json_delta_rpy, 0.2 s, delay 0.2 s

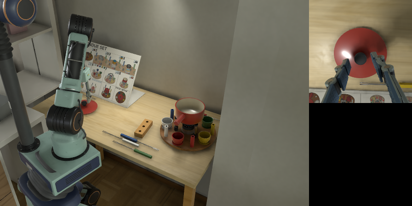R 348 375 67, 1 0 -100, -50 86 0, 50. Base. Camera -423 -888 997, 61 57 -56, 69 -72 1

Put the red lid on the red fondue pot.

{"arm": {"position": {"x": -0.3, "y": 0.5, "z": -5.0}}}
